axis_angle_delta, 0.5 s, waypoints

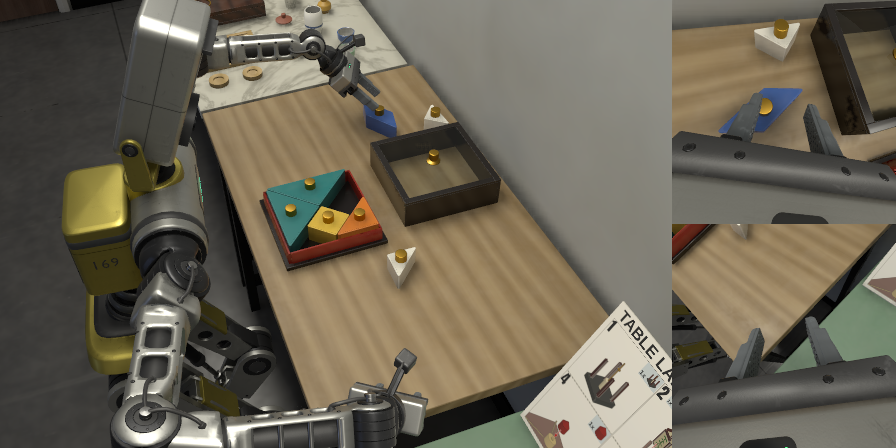R 366 -409 157, 35 61 -71, 87 -50 0, 51. L 552 460 105, 66 -22 -72, -31 -95 0, 51. Base. Camera 170 -1044 1192, 13 70 -70, 98 -22 -4

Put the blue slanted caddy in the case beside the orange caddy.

right position: 0.0 0.0 0.0
left position: 1.7 1.9 -1.0; rotation: 0.08 -0.20 0.98 3.8
base: 0.0 0.0 0.0
